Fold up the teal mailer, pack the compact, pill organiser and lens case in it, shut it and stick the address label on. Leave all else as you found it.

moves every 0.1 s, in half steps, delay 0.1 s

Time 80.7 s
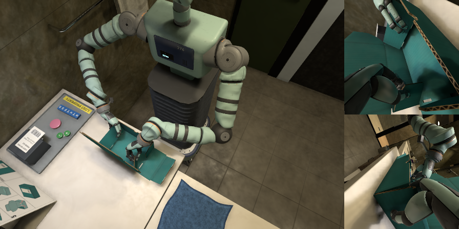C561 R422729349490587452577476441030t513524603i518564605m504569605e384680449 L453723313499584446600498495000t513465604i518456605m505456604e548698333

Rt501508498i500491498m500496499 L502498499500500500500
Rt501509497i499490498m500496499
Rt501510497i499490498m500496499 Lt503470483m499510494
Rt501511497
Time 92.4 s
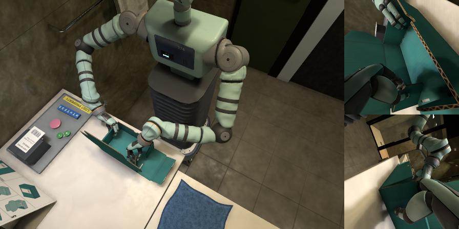C561 R421731348503585447585470456006t508531603i517549603m503549604e384679446 L453724313501584446600497496000t513466604i518457605m504457604e547698333

R500522500t505509498i500499500
hold
Rt505509498i500500499m500501500
Rt505508498
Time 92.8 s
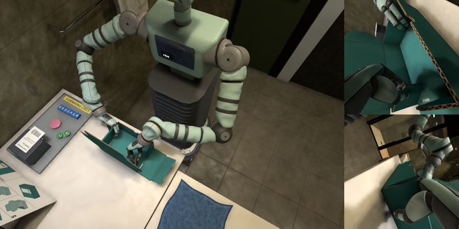C561 R421732348503585448585470456007t508529603i517549604m503549604e384679446 L453724313500584446600497496000t513466604i518457605m504457604e547698333

hold
Ri500499500
hold
Rt505511497i500497500m500498500
R500522500t506522491i500490496m500495498
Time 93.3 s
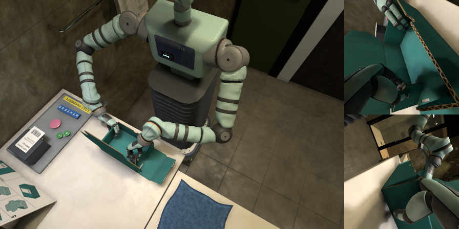C561 R421732348503585448585470456009t509529604i517550604m503550604e384679446 L453724313501584446600497496000t513466604i518457605m504457604e547698333

R500524500t508531484i500483493m501491496
R500524500
Rt508531484
Ri496489494
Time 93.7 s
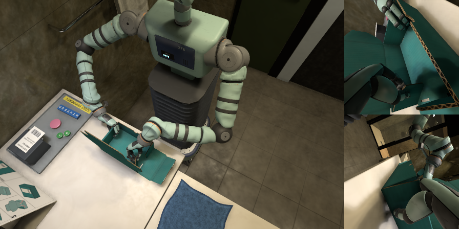C561 R421732348502586448584471455004t509530603i521545603m504547603e384679446 L454724313500584446600497496000t513466604i518457605m504457604e547698333

hold
R500524500
hold
hold
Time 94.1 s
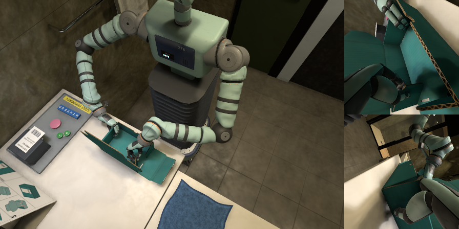C561 R421732348502586449584471455004t508530603i517546602m504547603e384679446 L454724313500584446600497496000t513466604i518457605m504457604e547698333

R500526500t508524489i500491496m500496498
R500528500t507518493i500495498m499498499
Rt506515495i500498499m499499499
Rt506512496i500499500m499500500
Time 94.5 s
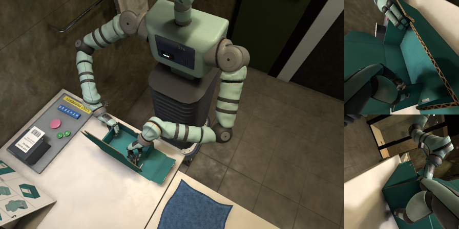C561 R421732348503586449584471455005t508530603i517547603m504548603e384679446 L454724313500584446600497496000t513466604i518457605m504457604e547698333

Rt506510497i501500500
Rt506508498i501501501m500501501
Rt505507499
Rt505507499i500501501
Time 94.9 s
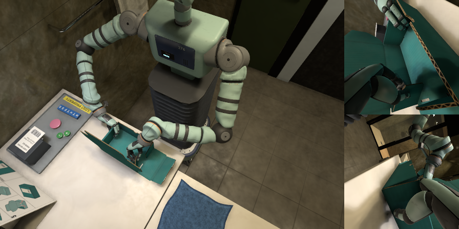C561 R421732348503586449584470455008t508529603i518549604m503549604e384679446 L454724313500584446600497496000t513466604i518457605m504457604e547698333

Rt505507499
Rt505506499
Rm500501500
Ri500500499e532554516
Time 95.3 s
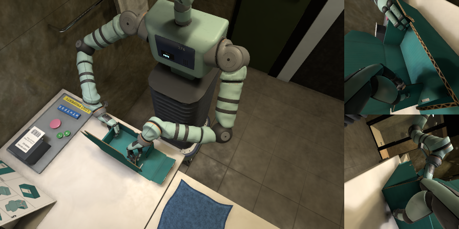C561 R421732348504586449584470456010t509528604i518550604m503549604e384680446 L454724313500584446600497496000t513466604i518457605m504457604e547698333

R499526498e552584525
Re567596524
Re575596518
R497526499494498502500i500500501e583594511
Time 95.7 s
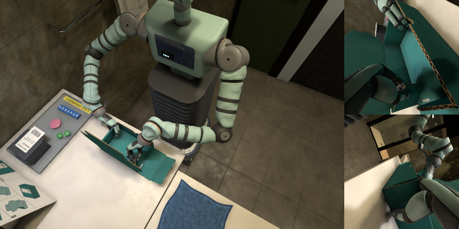C561 R421732348504586448585470456011t510527604i518551604m503550604e391691449 L453724313501584446600497496000t513466604i518457605m504457604e547698333

Re591588504
Re600582494
R496526500e607574483
Re604560475
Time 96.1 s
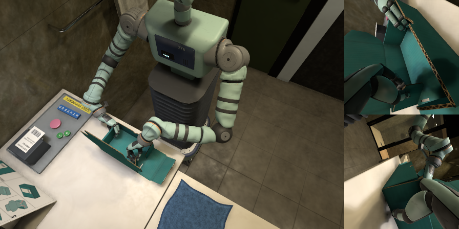C561 R421732348504585448585469457012t510527604i518552605m503550604e407707449 L454724313500584446600497496000t513466604i518457605m504457604e547698333

R496526501e573538483
hold
hold
hold
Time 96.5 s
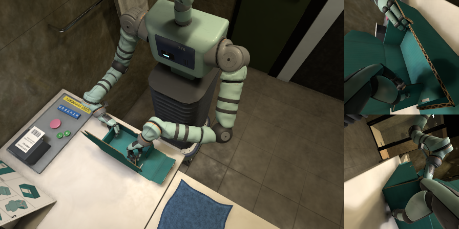C561 R421732348504585448585470457011t510527604i518552605m503550604e420715445 L454724313500584446600497496000t513466604i518457605m504457604e547698333

hold
L497500499500500500500
hold
hold
hold
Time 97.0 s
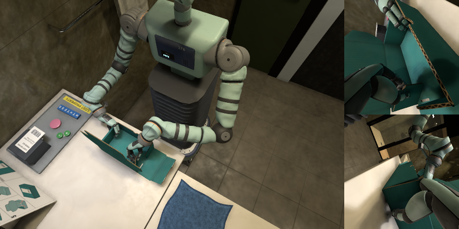C561 R421732348504586448585470457011t510527604i518552605m503550604e420715445 L454724313500584446600497496000t513466604i518457605m504456604e548698333

L497500499500500500500
hold
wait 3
Rt504515495i500494498m500497499 Lt501484493i498513494m500503499
Rt505526489i499486494m501494497 L497504497503500497500t499500500i500501500m500501500
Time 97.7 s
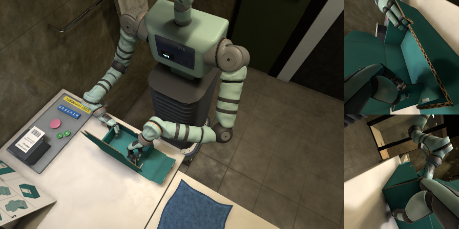C561 R421732348504586448585470457011t510527604i518552605m503550604e420715445 L454724313500584445600498496000t513466604i518457605m504456604e548698334

Rt507533483i499482492m501491496 L495506498t500501500i499499500m500499500
Li497497500m500498500
Lt500500499i499497500m500497500
Lt500501499i500497500m500497500
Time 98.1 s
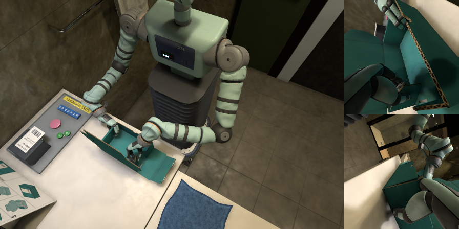C561 R421732348504586449585470456004t510530603i517546603m504548603e420714445 L453724313501584446600496496002t513469605i519455605m504455604e547698333

R499526498494498502500 L499500498t500508500i500491500m500491501
Lt500510500i499490500m500490500
Lt500507500m500492500
Lt500503500m500496500
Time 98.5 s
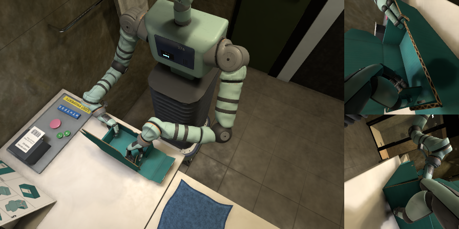C561 R421732348505585448585469457004t510530603i517547603m504548604e420714445 L453724313501584446600496496018t513476604i518446605m504446605e547698333

hold
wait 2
L499498498
hold
L499498498
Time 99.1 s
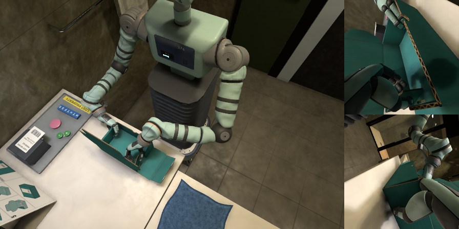C561 R421732348505585448585469457004t510530603i517547603m504548604e420714445 L453724313501584446600496496022t513478604i518443605m504444605e547698333

L507478506t500506500i500494500m500494500
L519444521t500509500i500491500m500491500
L523436532507498502500
L517454534517496506500
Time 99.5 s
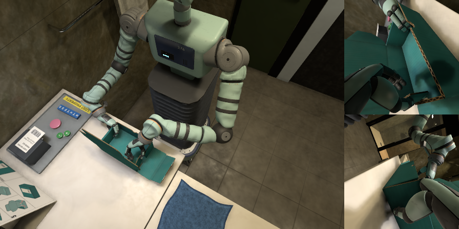C561 R421732348505585448585469457004t510530603i517547603m504548604e420714445 L455718315501584446600497496031t513483604i518439605m504439605e548697333

L510476537525494510500
L506490538528492511500
L502494540530490512500
L502496540530492512500
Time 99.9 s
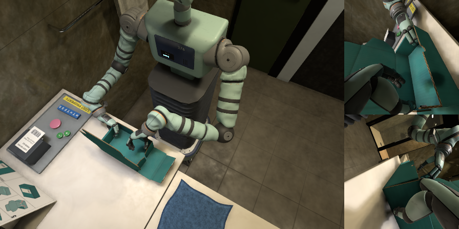C561 R421732348505585448585469457004t510530603i517547603m504548604e420714445 L458712324497592461600504500040t512487604i518435605m504435605e550699334

L502496540530492512500
L502496540532492511500
L503500537530490512500
L501508536528488513500
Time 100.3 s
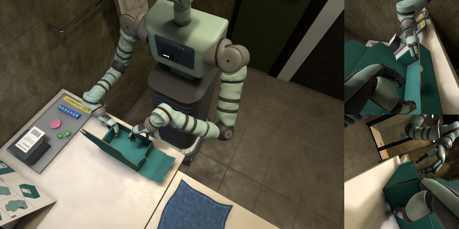C561 R421732348505585448585469457004t510530603i517547603m504548604e420714445 L459711334489598483599512509040t513487604i518435605m504435605e552703339

L496524523521486509500
L491546505510486503500
R499520498t503516494i500493497m500496498 L486546492503488501500
R499510498t501500500i500499500m500499500 L485526482
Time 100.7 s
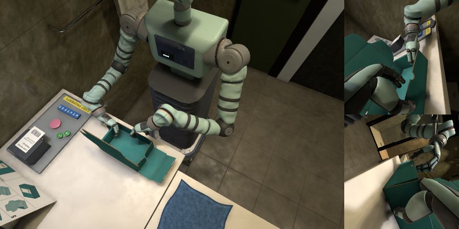C561 R421732348505585448585469457004t510530603i517547603m504548604e420714445 L458717340484599497596517521040t513487604i518435605m504435605e554709346

R499500498t500499500i500501500m500501500 L488510481
R499490498t500499500i500501500m500502500 L494500489
R500486500t500500499i500502500m500503500 L510480498
R501488504t500499499i500503500m500503500 L532448501500502500500
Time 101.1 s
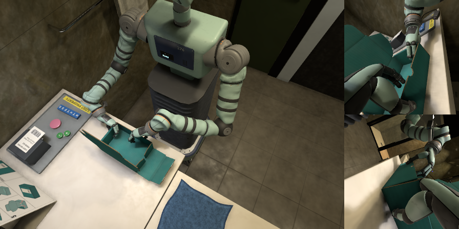C561 R421732347504585448585470457009t510527604i517548603m504549604e419714445 L455721337483599496596517524040t513487604i518435605m504435605e553709346

R504492505t501492500i500511501m500508501 L549438488504506499500
R503494503t502491501i500514502m500508501 L555452464510510498500
R504472500507504502500t502493501i500510502 L557474442518512495500e547464461
R508428503520510503500m500504501 L562494427526512495500e550466468
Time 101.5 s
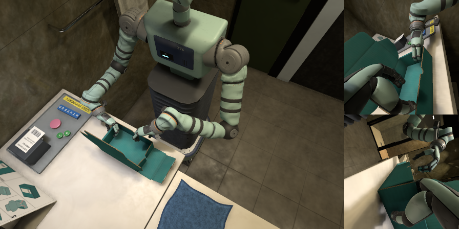C561 R421730348504584446585469458024t511521604i517558604m504556605e419714446 L464710333484599500597516520040t513487604i518435605m504435605e559704340

R511410500529512504500t501500500i500499500 L563504425528510496500e550466473
R514420491533514502500m499502500 L564506426528506496500e543470479
R519446476533516498500 L564508437525500499500t500505500i500495500m500495500
R524476461533514496500 L563514452522490502500
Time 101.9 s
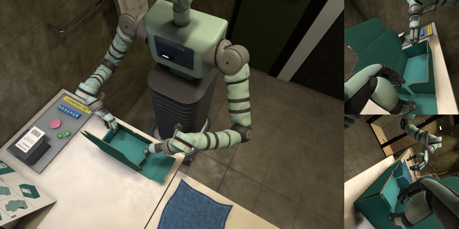C561 R423714347497593464582481445030t513518604i517561605m504560606e406706439 L478711317488597522598509515040t513487604i518435605m504435605e570697334

R526492451532514494500 L563518463521480505500t500504500
R528498449532516494500 L563518470519474506500
R523514455528514494500e512480431 L563518474517472506500e543512535
R516538464519510495500e527500453 L561518475517472506500e539514536
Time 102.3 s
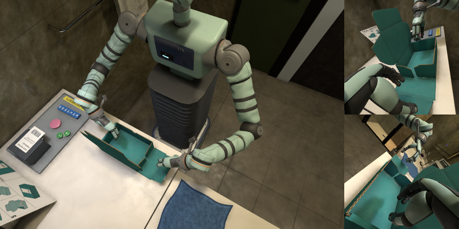C561 R428712338498599490574495433030t513518604i517561605m503561605e402697422 L492714308481591535595509530049t513492604i518430605m504430605e581696338

R510562475510506498500 L552522478517472506500
R503582486502504499500 L539528485517474506500
R500582494 L523532493519474506500
R499564498498502501500 L511536500519474506500
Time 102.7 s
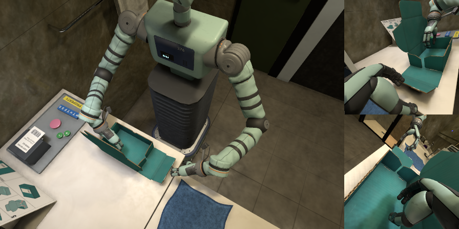C561 R430725332500600500570500429030t513518604i517561605m503561605e408699416 L503720303467585542586508550050t513492604i518430605m504430605e589699346

R499542503 L504530505514480503500
R500516504 L500514504505490502500
R500514504i501500500
hold
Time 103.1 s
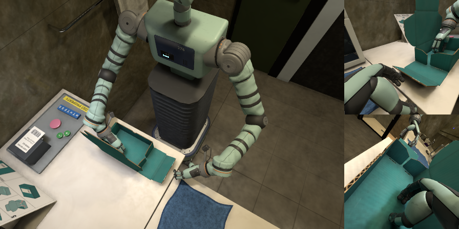C561 R430733331500600499569500428030t512518604i517561605m503561605e411702417 L505726304458579545578505563050t513492604i518430605m504430605e590703351

hold
Ri501500501m501500501
hold
L499494503
Rt500501501
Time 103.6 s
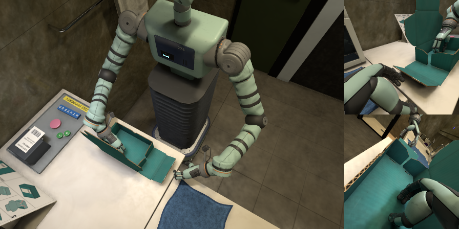C561 R430733331500600499569500428030t513517604i518560605m504560605e411702417 L504726303458579545578505563050t513492604i518430605m504430605e589703351

Rm500501500
Ri501501500
Ri501501500
L494500502502498499500
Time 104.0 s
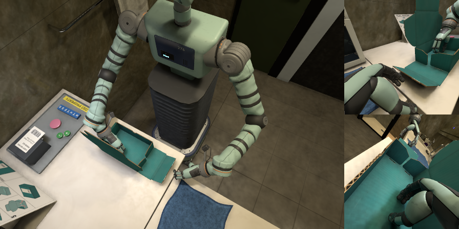C561 R431733331500600500569500428030t512518605i518560605m504561605e411702417 L504725304458579545578505563050t513492604i518430605m504430605e590703351

Rt501501500i500501500 L479514517504494499500
L461526532504490500500t500502500i500498500m500497500
Ri500502501 L456522536500492506500e475534535
L459510533493496511500i500498500
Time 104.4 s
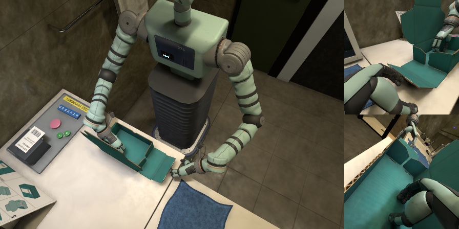C561 R431733331499600500569500428030t512518605i518560605m504561605e411702417 L499729308455577545574504567052t513493604i518429605m504429605e588705353

Rm499500500 L469492525490502508500t500503500i500496500m500497500
L477474519489508504500m500498500
Ri500502500 L479460517480514503500t500503500i500495500m500497500
L474452516473518502500i501496500
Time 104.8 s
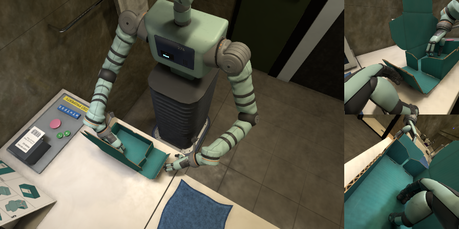C561 R431733331500600499569500428030t512518605i518560606m503561605e411702417 L493727313453579540576514564058t512495604i517425605m504426605e584710358

Rm501500500 L467450519471518502500t500503500i501495500m500498500
L459454522469518503500m500498500
L452462525470520505500t500503500i502495499m500498500e469508491
Rt502501500 L448472526470520505500e462512495
